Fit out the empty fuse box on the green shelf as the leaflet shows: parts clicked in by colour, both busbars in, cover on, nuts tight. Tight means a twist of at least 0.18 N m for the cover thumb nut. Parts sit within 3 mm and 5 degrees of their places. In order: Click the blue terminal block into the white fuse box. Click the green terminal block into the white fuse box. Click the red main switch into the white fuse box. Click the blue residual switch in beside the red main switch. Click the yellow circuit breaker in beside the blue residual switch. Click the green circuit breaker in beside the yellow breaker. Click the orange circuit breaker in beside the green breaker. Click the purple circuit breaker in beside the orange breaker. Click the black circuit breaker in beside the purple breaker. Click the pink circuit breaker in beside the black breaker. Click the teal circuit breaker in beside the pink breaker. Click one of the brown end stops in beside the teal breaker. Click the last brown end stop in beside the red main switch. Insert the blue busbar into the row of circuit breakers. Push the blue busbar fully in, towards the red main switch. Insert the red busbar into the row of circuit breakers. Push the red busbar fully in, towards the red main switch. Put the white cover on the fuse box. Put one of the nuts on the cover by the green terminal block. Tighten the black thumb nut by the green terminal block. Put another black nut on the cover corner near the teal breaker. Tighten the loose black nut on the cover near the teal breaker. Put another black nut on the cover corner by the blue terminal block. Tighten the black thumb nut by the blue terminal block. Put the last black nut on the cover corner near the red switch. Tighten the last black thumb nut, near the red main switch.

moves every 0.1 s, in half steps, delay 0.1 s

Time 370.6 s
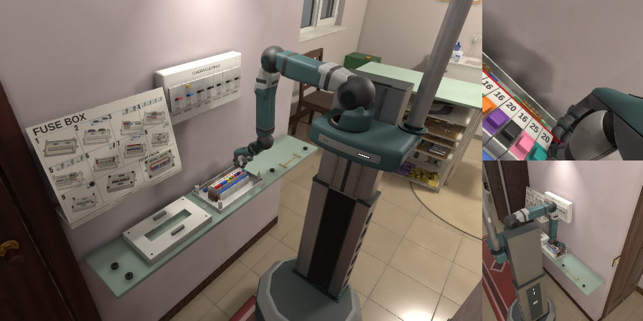C534 R503722562494600507425491566011t514534625i521560626m503560625e528585539

Ri500501500
Rm500499500
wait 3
R481502480
R488502489503502496500
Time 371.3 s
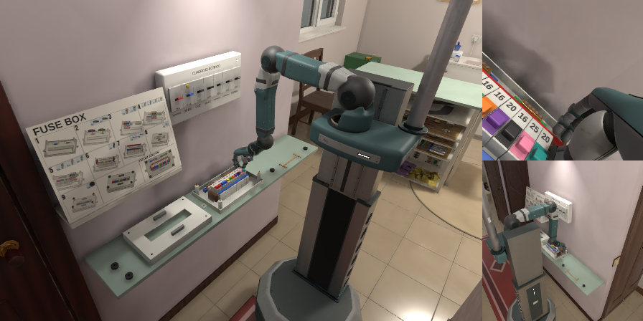C534 R503722562494600507425491566017t515531625i521563626m504562625e528585539

R496502499505502495500
R505502507507502495500
R506502509507502493500
R498502500505502495500
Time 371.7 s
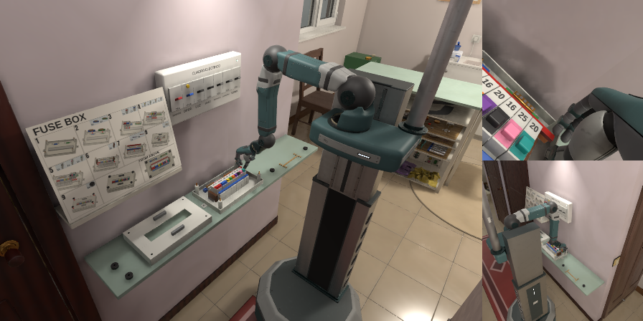C534 R507722566496599509425491566016t515531625i521563626m504562625e530585541

R486502489
hold
hold
R486502477503496494500
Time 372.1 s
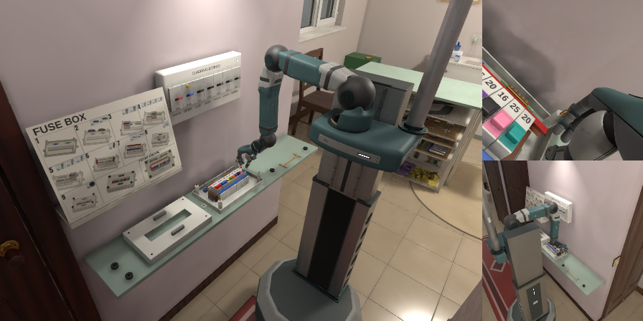C534 R509722568497599511425491566016t515531625i521563626m504562625e532585542

R493500474504492489500
R494500470505488487500
R490500468505488487500
R482500468503492493500
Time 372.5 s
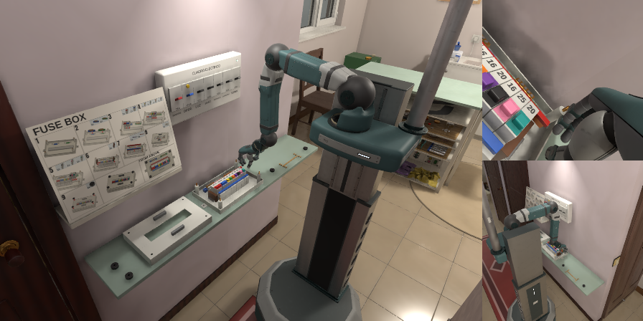C534 R511722567503599513420495560016t515531625i521563626m504562625e532583542

R475502471503496496500
R470502468502496498500
R466502463502496498500
R463502460500496498500
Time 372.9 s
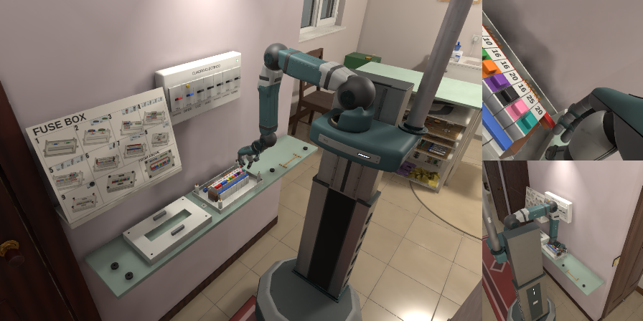C534 R510722565505599514417496556016t515531625i521563626m504562625e531583541

R463502458500496498500
R465502461502496498500
R468502465502496498500
R472502468
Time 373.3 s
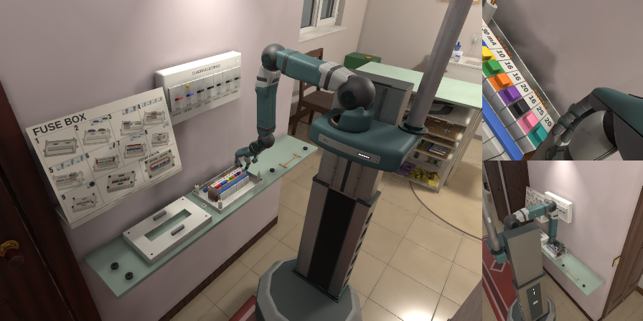C534 R507722561504599514415496553016t515531625i521562626m504562625e529583539

R475502471
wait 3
R480502478i500500499
hold
R478502475
hold
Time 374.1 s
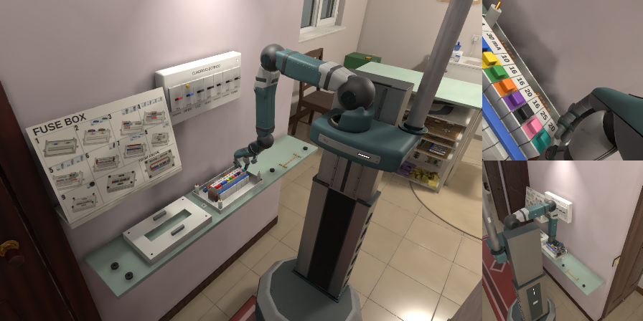C534 R506722560504599514414496552016t515531625i521562625m504562625e528583538

R480502478i500500501
hold
hold
R483502480
R485498483
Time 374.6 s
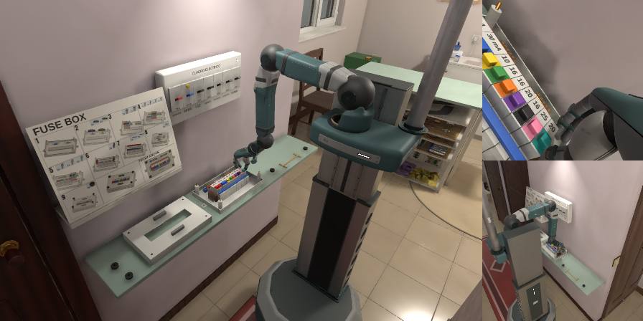C534 R506722560504599514414496552016t515531625i521562626m504562625e528583537

R480474478501500496500
R469452470497496493500
R443450448493484482500
R420460428489472471500
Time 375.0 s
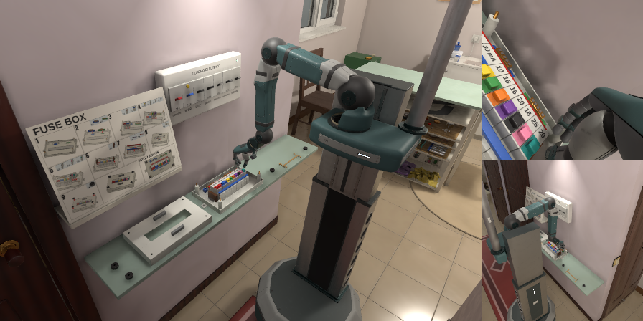C534 R504715559507599512413500549016t515531625i521562626m504562625e528577536

R410472415488466465500
R414480410488466465500
R425486416490470469500
R441492427493476474500
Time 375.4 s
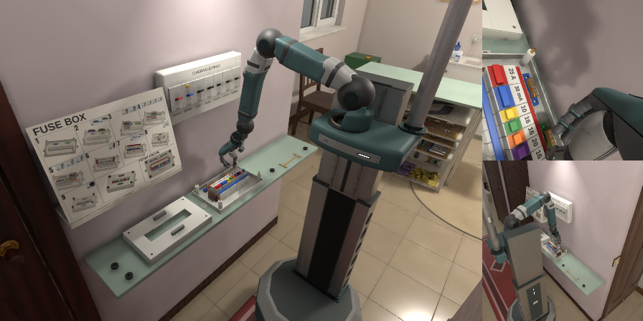C534 R491709546526596507406524525016t515531625i521562626m504562625e523567525

R459496447497486485500
hold
R486502477
R490504480502502498500
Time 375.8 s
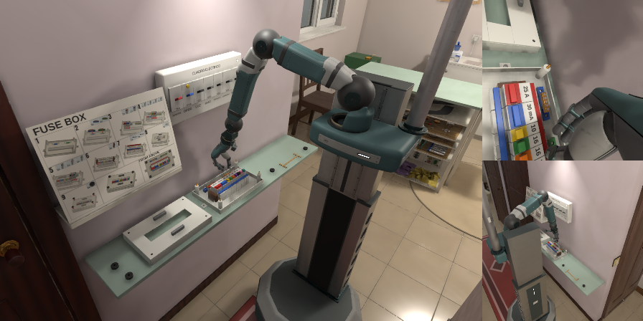C534 R486708541534594506407533515016t515531625i521562626m504562625e519567519

hold
R486502477502504498500
R474504464499514504500
R463506450496528511500
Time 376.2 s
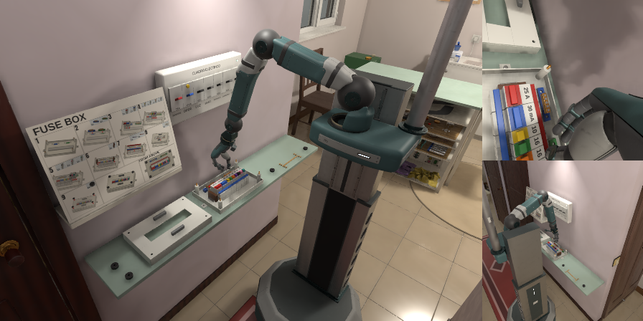C534 R485708540533594505407532517016t515531625i521562626m504562625e519567519

R451508436493538517500
R445510424488544520500
R444512420484546521500
R446514420484546521500
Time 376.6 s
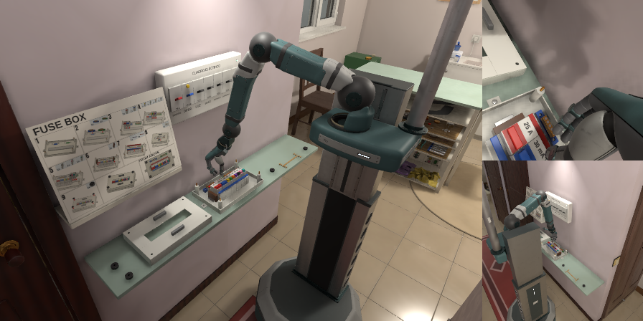C534 R477709530520597488411523540016t515531625i521562626m504562625e516569514

R450518419482544521500
R458524421482538519500
R468534435487528516500
R477542451492520511500
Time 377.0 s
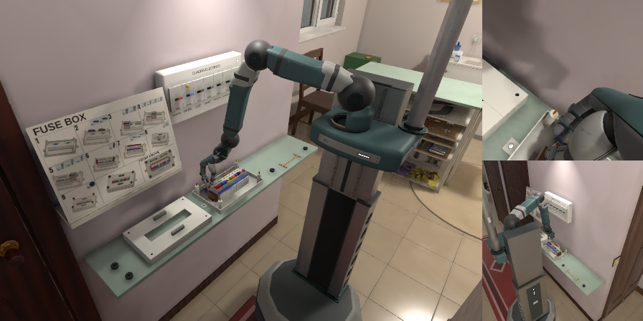C534 R468713518500596472423518561016t515531625i521562626m504562625e512574508

R486540465
R491532474
R492520478502502500500
hold
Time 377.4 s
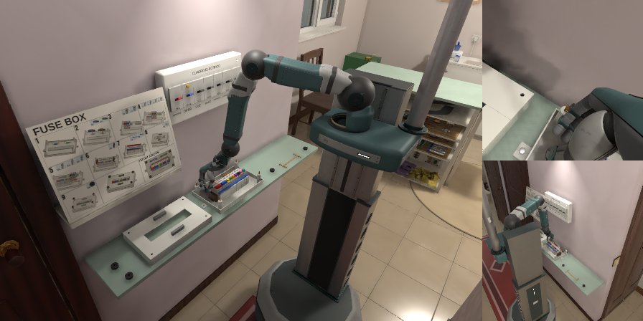C534 R467720516495595469426517565016t515531625i521562626m504562625e510581506

hold
hold
R496502481502502498500
R497502485
R497502485502502498500
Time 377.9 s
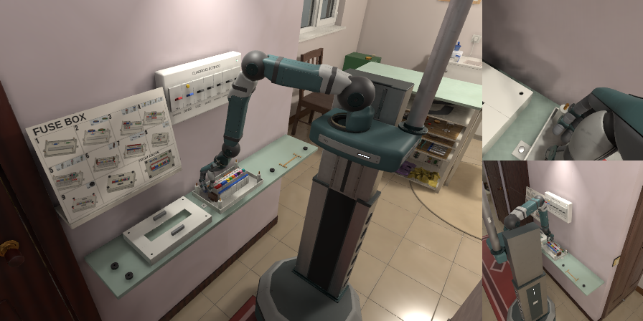C534 R467720516495595469427518566016t515531625i521562626m504562625e510582507

R497502483502502498500
hold
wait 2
R492504480
hold
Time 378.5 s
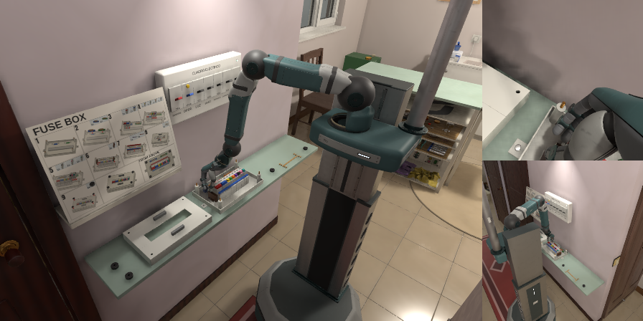C534 R468720517495595469427518566016t515531625i521562626m504562625e510582508

R494502478
R494502478502502498500
Rm501500500
hold
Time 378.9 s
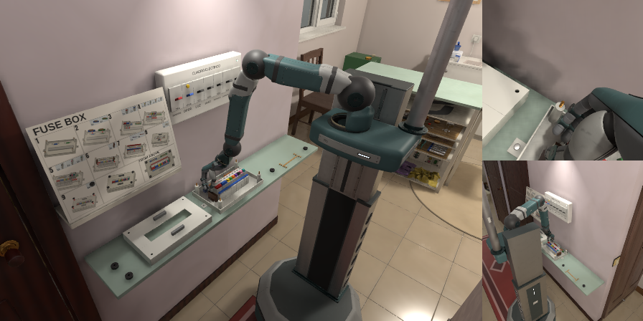C534 R468720518495595469427518566016t515531625i521562626m504562625e511582508

hold
R488500475
R487496473m499500500
R487486471502500500500
R489474473
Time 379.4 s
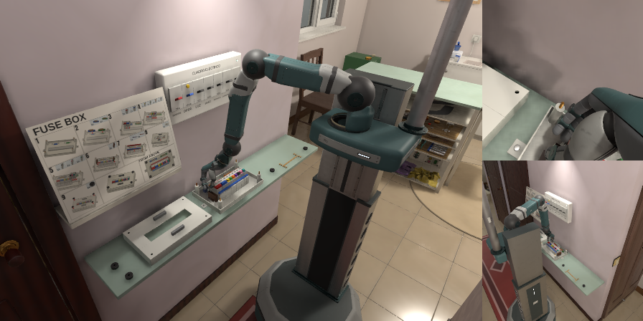C534 R468719518495595469427518566016t515531625i521562626m504562625e511581508

R490462478
R497458483502504498500
R507458495502506498500
R514466503502508498500
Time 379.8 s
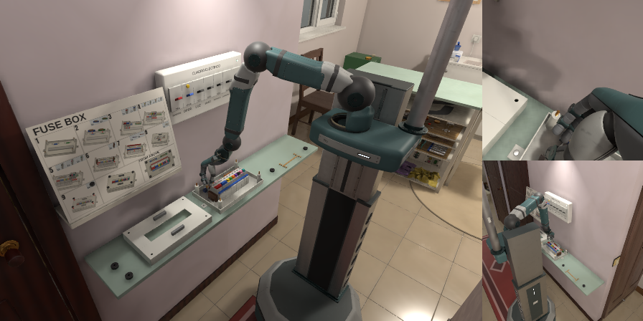C534 R468712518494595469427518566016t515531625i521562626m504562625e512574507

R507482495
R495496483502504498500
hold
hold
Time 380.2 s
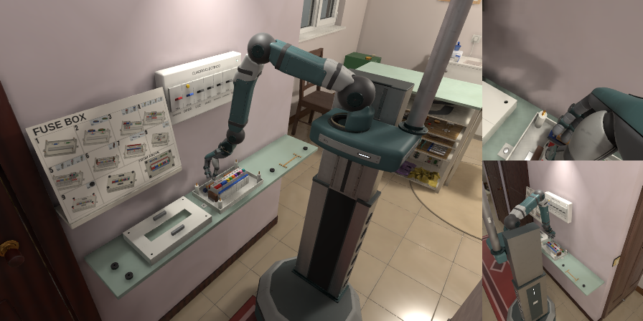C534 R472707522493595469430518569016t515531625i521562626m504562625e514569510

R508504500508496500500
R528504524516492499500
R543506543523488498500
R547506552525488497500
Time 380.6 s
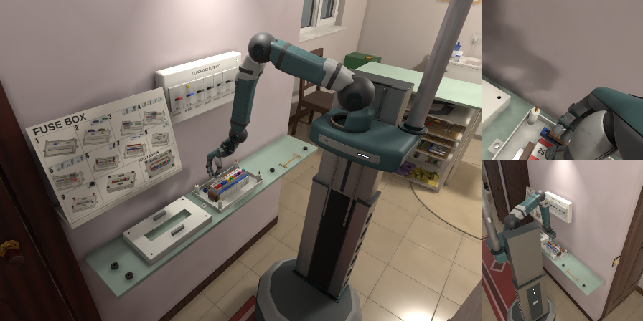C534 R475707526494596473428514567016t515531625i521562626m504562625e516568513

R550506557527488495500
R551506555527488495500
R551510555528488493500
R551514555528490491500
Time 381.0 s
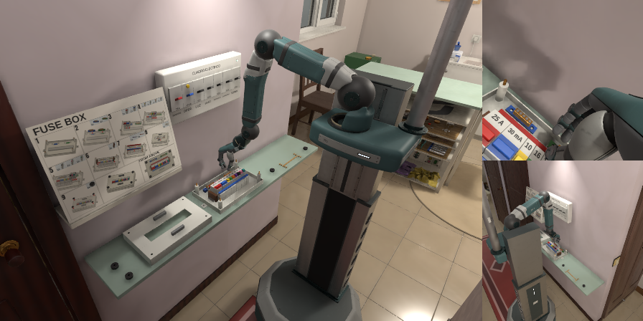C534 R489708543498600490421504561016t515531625i521562626m504562625e522568524

R552522549528490491500
R548530538526492491500
R531542520520494494500
R511548504513498494500
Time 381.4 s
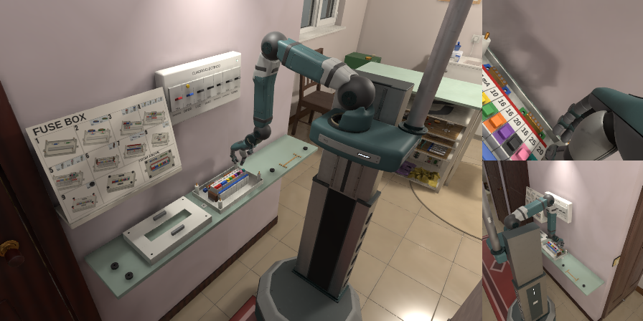C534 R503712558503600509416498555016t515531625i521562626m504562625e528572535

R496546491
R485536485
R481520480
hold
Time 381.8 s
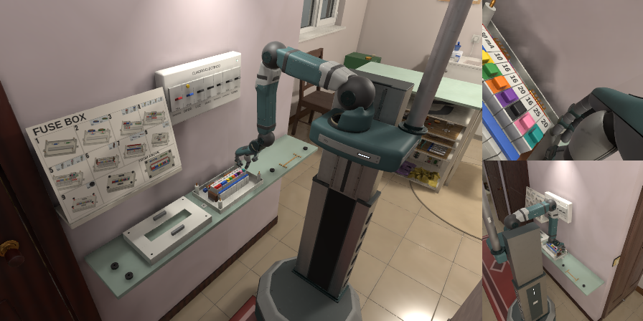C534 R507720562505599514415497553016t515531625i521562626m504562625e529581539

R480502478
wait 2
R476504475502500498500
R475504471
R475502471502500500500
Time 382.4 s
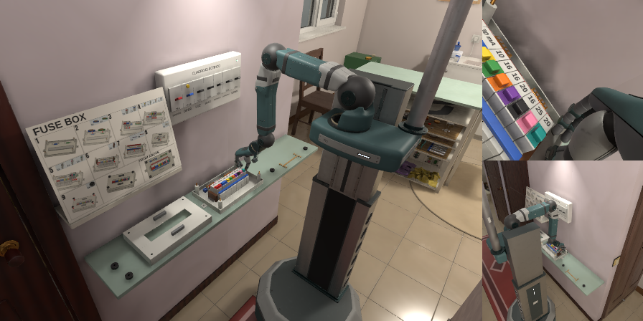C534 R507721561504599514415496553016t515531625i521562626m504562625e529582539

R475502473
hold
hold
hold
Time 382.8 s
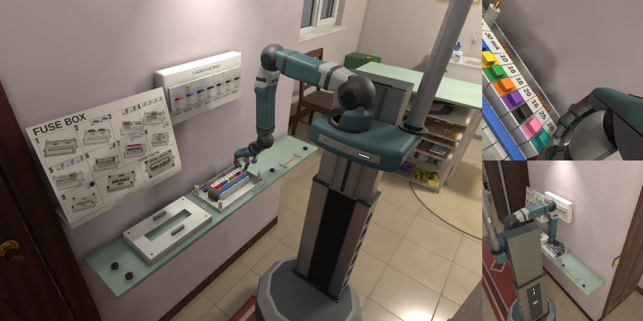C534 R506721560504599514415496552016t515531625i521562626m504562625e528583538

R483502480
R483498482501502496500
R476474477497500493500
R464450465494496489500
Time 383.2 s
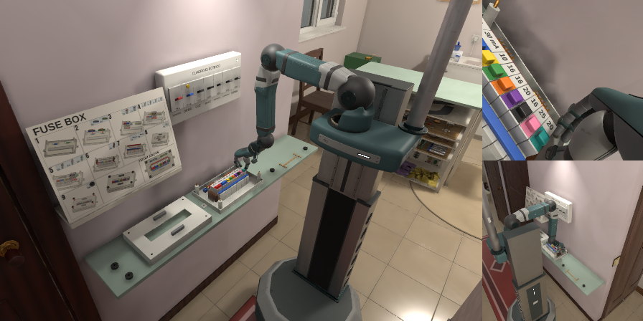C534 R506721561504599514415496552016t515531625i521562626m504562625e528582538

R442448444484486477500
R420456428477480463500
R419466425477478463500
R429476433482482468500
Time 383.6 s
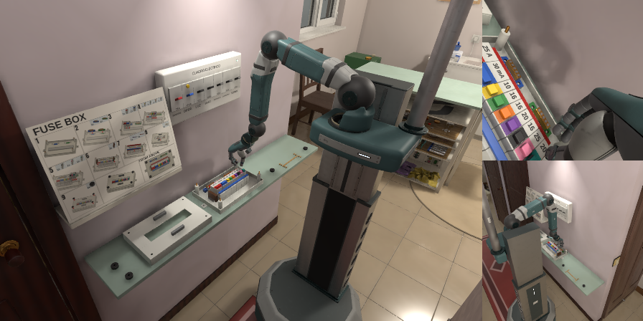C534 R499711554518598504411515543016t515531625i521562626m504562625e526569531

R452488452490490480500
R474496468
hold
hold
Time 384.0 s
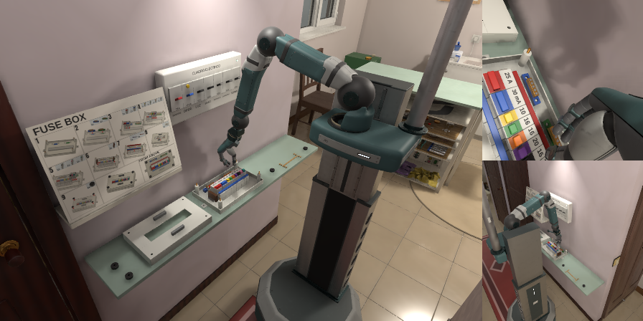C534 R492707548532595496411531533016t515531625i521562626m504562625e523566525

R509504473508510512500t500495500i500505500m500505500
R535506466513518525500t500483500i500517500m500517500
R554506462518524534500t500482500i500518500m500518500
R563508459519528540500
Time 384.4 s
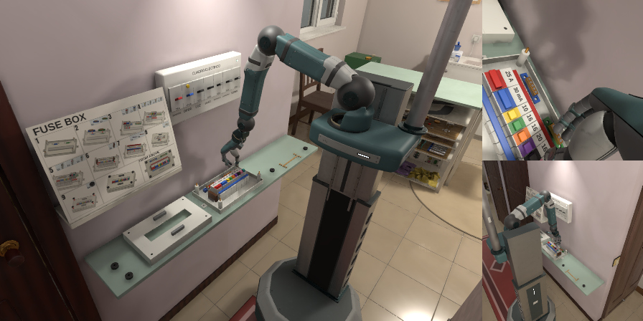C534 R497708547523597498411522539028t515525625i521568626m504569625e524565526

R566510456520528543500
R566510456520528545500
R561510459518526542500
R552510461515524538500
